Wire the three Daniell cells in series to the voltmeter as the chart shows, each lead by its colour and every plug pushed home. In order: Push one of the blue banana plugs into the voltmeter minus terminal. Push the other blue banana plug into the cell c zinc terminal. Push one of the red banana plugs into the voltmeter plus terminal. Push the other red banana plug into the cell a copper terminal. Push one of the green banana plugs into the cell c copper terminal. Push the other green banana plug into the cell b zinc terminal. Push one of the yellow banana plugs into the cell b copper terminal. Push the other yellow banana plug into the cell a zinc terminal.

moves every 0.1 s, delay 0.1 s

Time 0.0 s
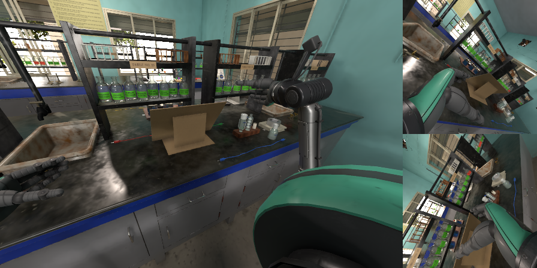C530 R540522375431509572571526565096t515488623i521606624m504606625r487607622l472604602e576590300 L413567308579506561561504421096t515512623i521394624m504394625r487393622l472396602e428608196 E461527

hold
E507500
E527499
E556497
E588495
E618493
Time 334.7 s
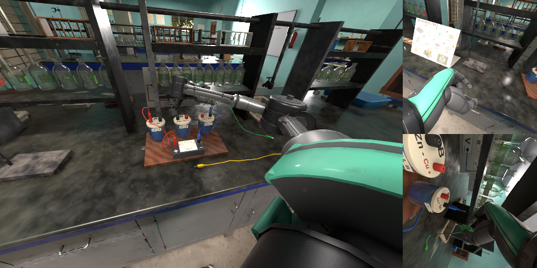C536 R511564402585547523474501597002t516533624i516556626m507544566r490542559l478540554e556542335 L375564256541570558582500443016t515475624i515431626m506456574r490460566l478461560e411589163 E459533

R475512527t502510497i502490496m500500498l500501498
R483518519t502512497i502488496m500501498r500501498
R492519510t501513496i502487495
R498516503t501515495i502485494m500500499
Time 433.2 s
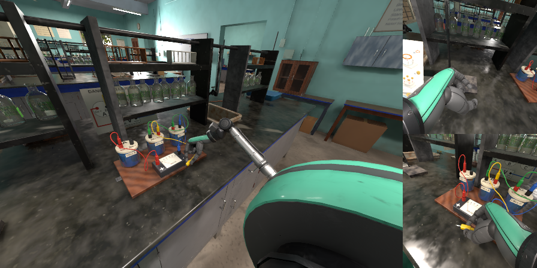C530 R489597361474586457413498549001t516536624i516559625m506544565r490542558l478541553e571586310 L374566249538571559584500446016t515475624i515431625m506457574r490460566l479461559e413582149 E457527

R490464501514489505500
R490468501515488505500
R490471501515488505500
R491471501514488505500
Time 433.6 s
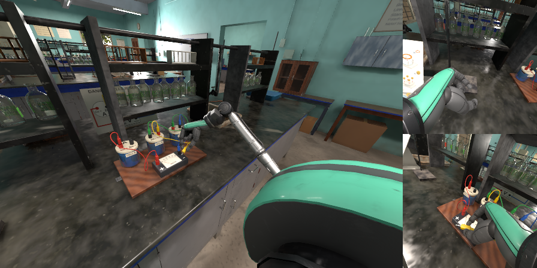C530 R485582362474592470407485533001t516536624i516559625m506544565r490542557l478541553e568582316 L374566249538571559584500446016t515475624i515431625m506457574r490460566l479461559e413582149 E457527

R491471501514488505500
R491471500515489505500
R491472500515489505500
R491472501515488505500
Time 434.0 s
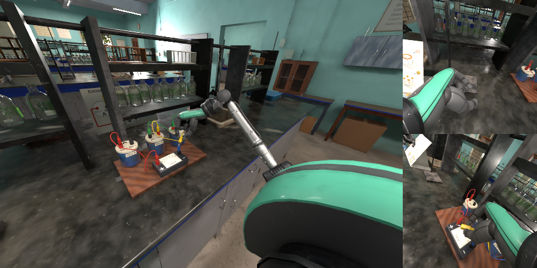C530 R481570363472595485404474513001t516536624i516559625m506544565r490542557l478541553e564578320 L374566249538571559584500446016t515475624i515431625m506457574r490460566l479461559e413582148 E457527

R491472501515488505500
R491472501515489506500t502509497i501492497l500500499
R491472501515489506500t502511497i501490497m500501499r500501499
R492472501514488505500t501512496i501489496l500501499
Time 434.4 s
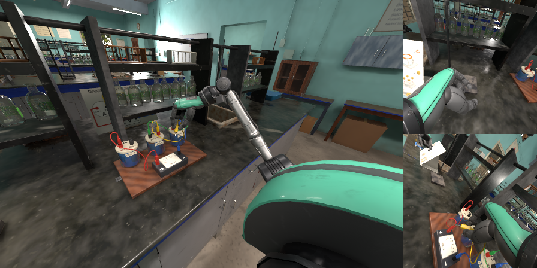C530 R477559364467594500406467491001t516536624i516558625m506544565r490542557l478541552e560574324 L374566249538571559584500446016t515475624i515431625m506457574r490460566l479461559e413582148 E457527

R492472500514488505500t501513496i502487496m500500499r500501499
R491473501515489505500t501514495i503485494m500500499
R491475501515489505500t501515495
R490481502515488505500
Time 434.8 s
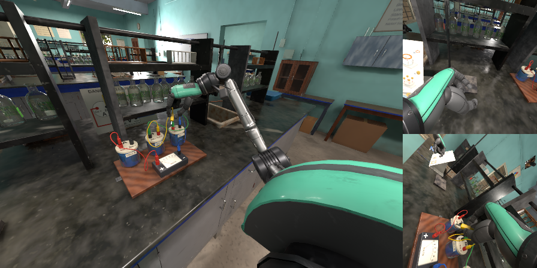C530 R473548365459590513412465469000t516536624i516558625m507545563r490543556l478542551e555570328 L374566249538571559584500446016t515475624i515431625m506457574r490460566l479461559e413582149 E457527

R487490502515488505500
R481502504515489505500
R473513506515489505500t501514495i501487495
R463522509515489505500t500509497i500492497r500500499
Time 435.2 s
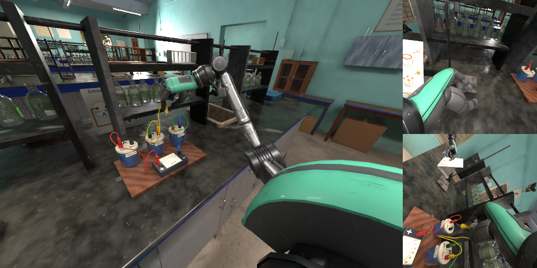C530 R467543367450583524421468447000t516536624i517558625m507545563r490543556l478542551e550568330 L374566249538571559584500446016t515475624i515431625m506457574r490460566l479461559e413582149 E457527

R456526511515489505500t500507498i500494498
R453528511515488504500i501493498r499500500
R454528512515488504500t501509497i502491497
R454527511515489505500t501511497i502489497
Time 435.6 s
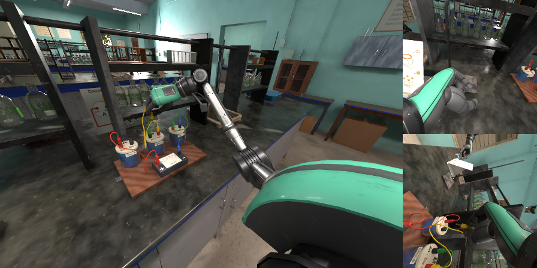C530 R451552371440574531433476429001t516536624i516559625m507545563r490543556l478542551e540571330 L374566249538571559584500446016t515475624i515431625m506457574r490460566l479461559e413582148 E457527

R456527511515489505500t501512496i502487495
R458527510515489505500t501513496i502486495
R463527510515490505500t501515495i502485494
R471528508513492504500
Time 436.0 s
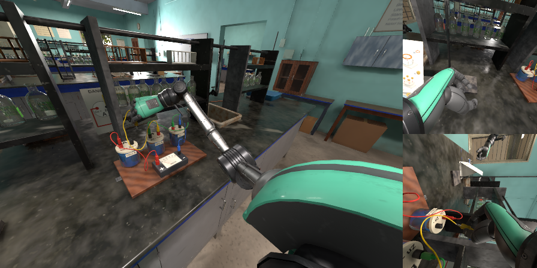C530 R432563376430563535448488416000t516536624i516558625m507545563r489543556l478542551e527571329 L374566249538571559584500446016t515475624i515431625m506457574r490460566l479461559e413582149 E457527

R482526505510493503500
R492523502507495502500t501513495i502487495
R498516501504497501500t501512496i502488496r500500499
R501508501t500507498i501493498
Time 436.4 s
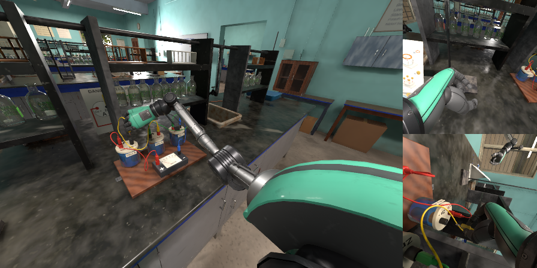C530 R423573378424554535457499410000t516536624i516558625m507545563r489543556l478542551e521572328 L374566249538571559584500446016t515475624i515431625m506457574r490460566l479461559e413582148 E457527

Rt500506498i501494498r501500500
Ri501493498m500500501
Rr500500501l501499501
hold
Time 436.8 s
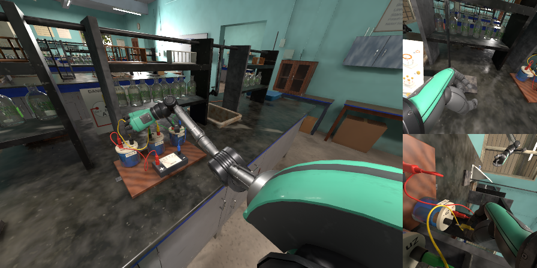C530 R423575378423553535458500409001t516536624i516558625m507545563r490543556l478542551e521572327 L374566249538571559584500446016t515475624i515431625m506457574r490460566l479461559e413582149 E457527

R500502500
R500504500501500499500
R500505499501500498500
R501505499501500498500
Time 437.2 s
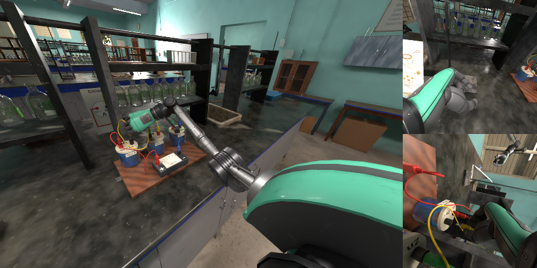C530 R423576378423554536458500409001t516536624i516559625m507545564r490543557l478541552e521573327 L374566249538571559584500446016t515475624i515431625m506457574r490460566l479461559e413582149 E457527

R501506500501500498500
R500506500
R500505500
R500505499
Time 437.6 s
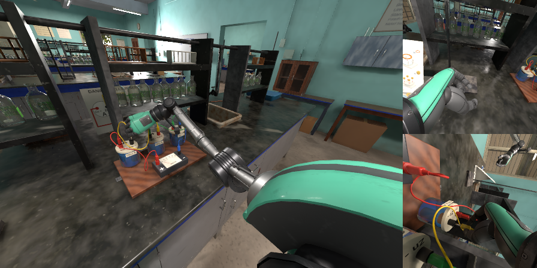C530 R423578378425555536458503409001t516536624i516559625m507545564r490543557l478541552e521573327 L374566249538571559584500446016t515475624i515431625m506457574r490460566l479461559e413582149 E457527

R500504500
Rt501507498i502492497
R500500500t502509498i502490497
Rt502511497i502489496l500501499
